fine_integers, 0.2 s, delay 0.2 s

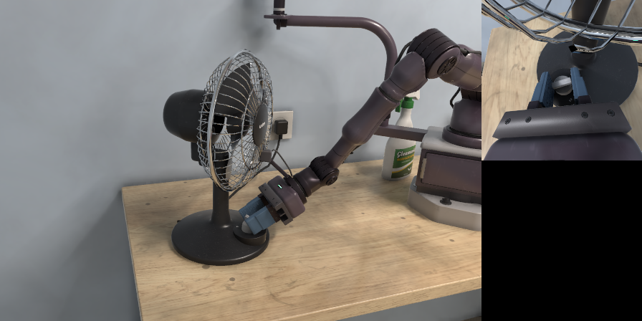R 413 -378 60, 60 -62 -50, -71 -70 1, 31. Camera 1136 -37 496, -83 -42 -36, -46 89 2
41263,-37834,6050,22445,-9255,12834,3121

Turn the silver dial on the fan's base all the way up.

41201,-37957,6060,20114,-12248,11385,0
